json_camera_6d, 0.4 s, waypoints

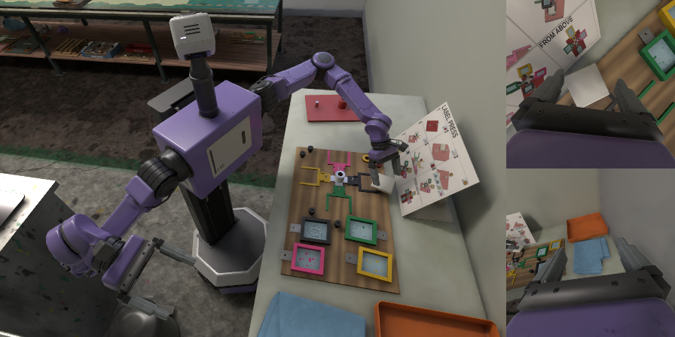R -146 225 544, 90 44 5, -33 72 -61, 94. L 518 33 1102, 29 91 30, -90 37 -24, 93. Base. Camera 986, -5 -63 -77
{"right": {"position": [-0.146, 0.225, 0.544], "rotation": [0.303, -0.532, -0.791, -0.326, 0.722, -0.611], "gripper": 0.094}, "left": {"position": [0.518, 0.033, 1.102], "rotation": [0.329, 0.203, -0.922, -0.898, 0.369, -0.239], "gripper": 0.093}, "base": [0.000, 0.000, 0.000]}

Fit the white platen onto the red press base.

{"right": {"position": [-0.146, 0.225, 0.544], "rotation": [0.303, -0.532, -0.791, -0.326, 0.722, -0.610], "gripper": 0.094}, "left": {"position": [0.521, 0.033, 1.104], "rotation": [0.477, -0.147, -0.866, -0.647, 0.608, -0.460], "gripper": 0.093}, "base": [0.000, 0.000, 0.000]}
